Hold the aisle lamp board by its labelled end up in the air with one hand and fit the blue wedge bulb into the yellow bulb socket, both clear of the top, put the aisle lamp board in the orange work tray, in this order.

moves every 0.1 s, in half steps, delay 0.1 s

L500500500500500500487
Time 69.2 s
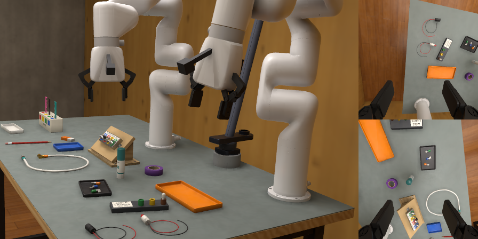C511 R450552587506599490404504474089e483472692 L520541496483599502438488578089e589473584

L496506504500502500500
L491514511498504500500
L479532526498510500500
L470546539496514500500
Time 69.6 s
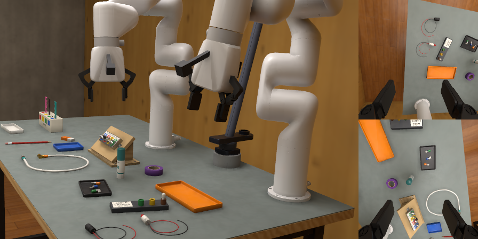C511 R450552587506599490404504474089e483472692 L517545500483599502442489581076e590473585

L461564550494518499500
L452572558492520501500
L449580565492522501500
L447582565492524501500
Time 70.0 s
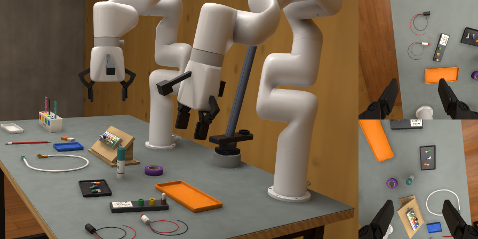C511 R450552587506599490404504474089e483472692 L509559510484599499453493588076e590473586

L452582562494524499500
L454582558494520499500
L459580552494518501500
L463580547494518501500
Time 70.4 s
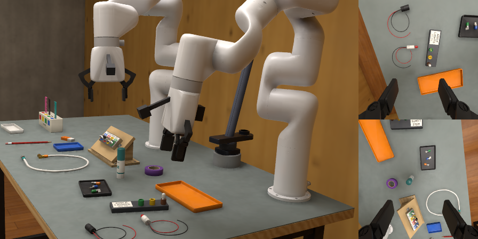C511 R450552587506599490404504474089e483472692 L499576523484599498468497595076e586472580

L468574539496514502500
L472566535496512502500
L479550526496508502500
L486534517498506502500
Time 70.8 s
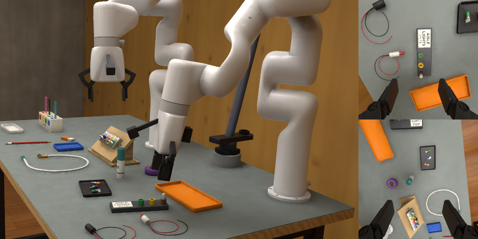C511 R450552587506599490404504474089e483472692 L493590530484599496476500597076e580472571

L491518507
L498508504
hold
hold
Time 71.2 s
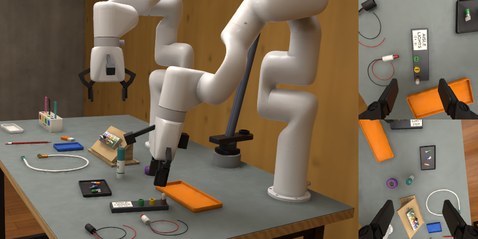C511 R450552587506599490404504474089e483472692 L492592531483599496478500597076e579473569

hold
L498508500500500500486
L494518501500498500500
L491530505500496500500
L487536507500494502500
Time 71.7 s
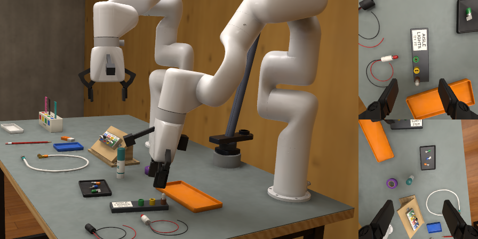C511 R450552587506599490404504474089e483472692 L491595531483599496477500597075e577473565

L489544507500494500500
L491546505500496500500
L494542503
L498534502
